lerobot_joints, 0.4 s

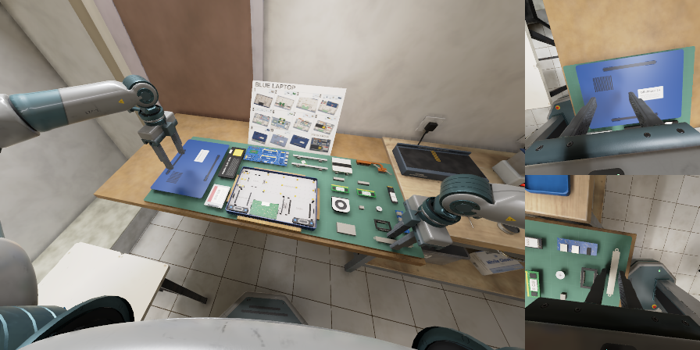R joints 101 80 -122 137 -105 74 -24, 372 -402 31, 0 0 -100, -99 14 0, 28. L joints 95 58 -99 100 -89 85 -56, 601 383 121, 0 0 -100, 99 -14 0, 76. Torso joints 725. Base. Camera 132 5 597, 65 5 -76, 8 -100 0
{"right_j1.pos": 100.6, "right_j2.pos": 80.4, "right_j3.pos": -122.0, "right_j4.pos": 136.7, "right_j5.pos": -105.0, "right_j6.pos": 74.0, "right_j7.pos": -24.3, "right_grip.pos": 22, "left_j1.pos": 95.0, "left_j2.pos": 57.6, "left_j3.pos": -98.6, "left_j4.pos": 100.1, "left_j5.pos": -88.5, "left_j6.pos": 85.2, "left_j7.pos": -55.7, "left_grip.pos": 60, "t1.pos": 724.9, "forward.pos": 0.0, "left.pos": 0.0, "turn_left.pos": 0.0}

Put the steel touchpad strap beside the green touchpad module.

{"right_j1.pos": 100.6, "right_j2.pos": 80.5, "right_j3.pos": -121.9, "right_j4.pos": 136.6, "right_j5.pos": -104.9, "right_j6.pos": 74.1, "right_j7.pos": -24.4, "right_grip.pos": 7, "left_j1.pos": 95.0, "left_j2.pos": 57.5, "left_j3.pos": -98.6, "left_j4.pos": 100.1, "left_j5.pos": -88.5, "left_j6.pos": 85.1, "left_j7.pos": -55.7, "left_grip.pos": 60, "t1.pos": 724.9, "forward.pos": 0.0, "left.pos": 0.0, "turn_left.pos": 0.0}
